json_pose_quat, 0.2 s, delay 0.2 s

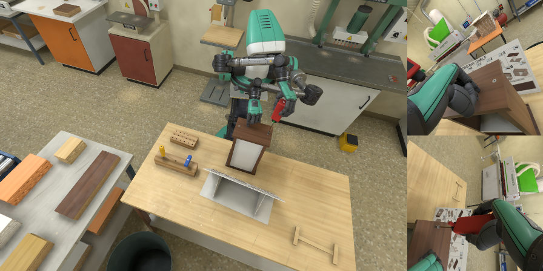R 546 62 518, 30 -26 -92, 65 76 0, 36, tips 16 22 124, 24 71 125, 6 75 125, -12 64 121, -28 69 109. L 503 -49 350, 33 -1 -94, -94 -5 -33, 0, tips 21 -44 80, 17 -51 125, 6 -43 74, -10 -40 66, -22 -39 60. Base. Camera 1261 -233 1209, -60 -5 -80, -12 99 3
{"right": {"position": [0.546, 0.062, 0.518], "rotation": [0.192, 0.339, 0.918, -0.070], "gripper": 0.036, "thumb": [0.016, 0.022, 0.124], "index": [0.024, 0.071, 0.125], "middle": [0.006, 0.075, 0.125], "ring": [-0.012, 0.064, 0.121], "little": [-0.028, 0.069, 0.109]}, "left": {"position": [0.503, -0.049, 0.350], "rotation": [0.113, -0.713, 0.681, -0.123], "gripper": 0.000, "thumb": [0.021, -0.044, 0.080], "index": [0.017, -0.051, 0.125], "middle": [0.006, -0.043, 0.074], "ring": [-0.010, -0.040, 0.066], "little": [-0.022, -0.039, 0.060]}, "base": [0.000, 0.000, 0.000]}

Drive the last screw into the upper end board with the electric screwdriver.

{"right": {"position": [0.552, 0.061, 0.511], "rotation": [0.189, 0.347, 0.916, -0.074], "gripper": 0.021, "thumb": [0.029, 0.074, 0.096], "index": [0.020, 0.039, 0.112], "middle": [0.005, 0.055, 0.118], "ring": [-0.011, 0.062, 0.120], "little": [-0.027, 0.070, 0.109]}, "left": {"position": [0.509, -0.048, 0.331], "rotation": [0.108, -0.714, 0.683, -0.106], "thumb": [0.022, -0.045, 0.081], "index": [0.016, -0.059, 0.126], "little": [-0.023, -0.038, 0.060]}}
